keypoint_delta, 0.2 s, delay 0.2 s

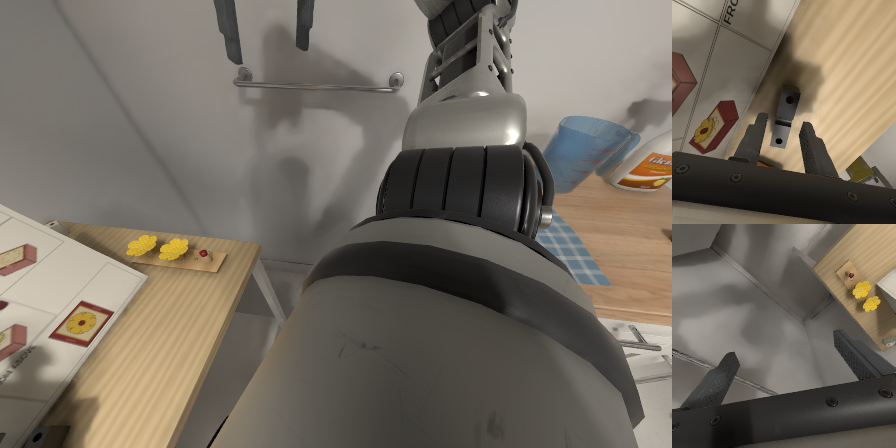R -93 61 409, -19 97 16, -66 0 -75, 110. L -379 378 -32, 0 100 0, 98 0 17, 38. Base. Head -65 47. Camera 423, 0 73 68, 100 0 0

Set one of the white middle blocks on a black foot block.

L501518500498499500498499500
